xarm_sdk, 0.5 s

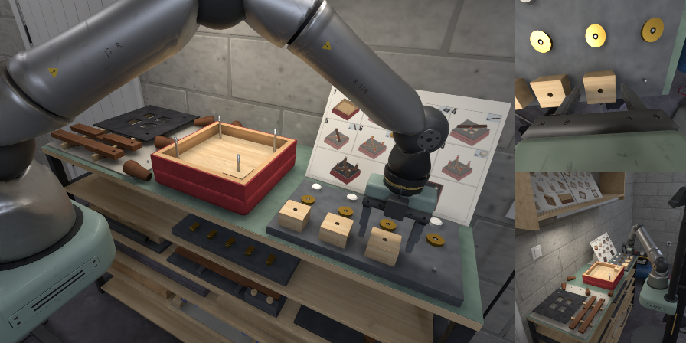R 404 -520 63, 0 0 -100, 1 -100 0, 76. Base. Camera -94 -504 457, 76 41 -51, 49 -87 2
arm.set_servo_cartesian([404.2, -520.2, 63.3, 179.8, 0.0, 0.5])
arm.set_gripper_position(587)
base.move(0.0, 0.0, 0.0)

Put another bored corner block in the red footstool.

arm.set_servo_cartesian([405.1, -519.0, 73.4, 179.8, 0.0, 0.5])
arm.set_gripper_position(349)
base.move(0.0, 0.2, 0.0)
